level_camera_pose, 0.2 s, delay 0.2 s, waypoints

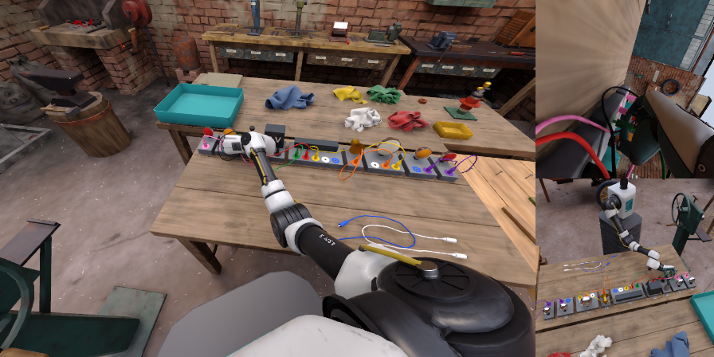R -153 539 637, -27 46 85, -95 2 -31, 2, tips 17 34 106, 18 58 109, 6 45 63, -10 43 56, -22 42 51. Base. Camera 1391, 2 77 63, 100 -3 0
R462635409473546585405502469002t500500500i500500500m500500500r500500500l500500500 B500500500

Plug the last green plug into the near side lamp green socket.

R462636409473547584405502469000t502516491i503483489m500500501r501500500l501499501
